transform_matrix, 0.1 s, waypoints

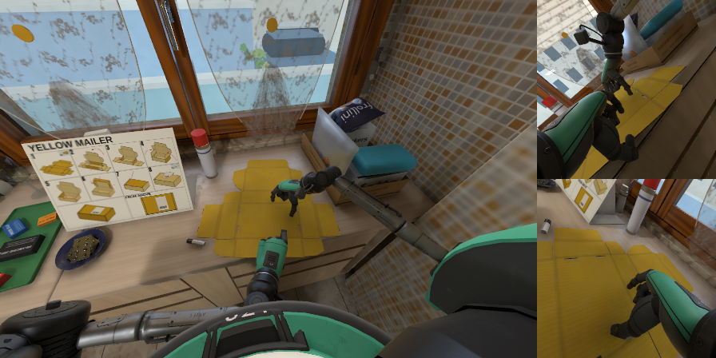R 438 -138 30, -15 21 -97, 83 56 -1, 52, tips 15 1 124, 15 93 125, 6 44 74, -10 40 66, -22 39 59. L 284 -93 25, 41 -20 -89, -80 38 -46, 28, tips 16 -17 107, 16 -77 108, 6 -44 74, -10 -40 67, -21 -39 60. Base. Head -11 47. Camera 80 -16 581, 67 -13 -73, -19 -98 0
right matrix: -0.544 0.826 -0.150 0.438 0.799 0.564 0.209 -0.138 0.258 -0.006 -0.966 0.030; gripper: 0.052; thumb: 0.015 0.001 0.124; index: 0.015 0.093 0.125; middle: 0.006 0.044 0.074; ring: -0.010 0.040 0.066; little: -0.022 0.039 0.059
left matrix: -0.430 -0.803 0.414 0.284 -0.903 0.382 -0.197 -0.093 0.000 -0.458 -0.889 0.025; gripper: 0.028; thumb: 0.016 -0.017 0.107; index: 0.016 -0.077 0.108; middle: 0.006 -0.044 0.074; ring: -0.010 -0.040 0.067; little: -0.021 -0.039 0.060
base: 0.000 0.000 0.000
head: -0.196 0.818

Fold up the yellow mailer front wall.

right matrix: -0.541 0.828 -0.147 0.437 0.802 0.560 0.209 -0.139 0.256 -0.005 -0.967 0.004; gripper: 0.051; thumb: 0.014 0.001 0.124; index: 0.015 0.092 0.125; little: -0.021 0.039 0.060
left matrix: -0.431 -0.803 0.412 0.284 -0.903 0.383 -0.197 -0.093 0.001 -0.457 -0.890 0.025; thumb: 0.016 -0.018 0.106; middle: 0.007 -0.044 0.075; ring: -0.010 -0.041 0.066
head: -0.189 0.815
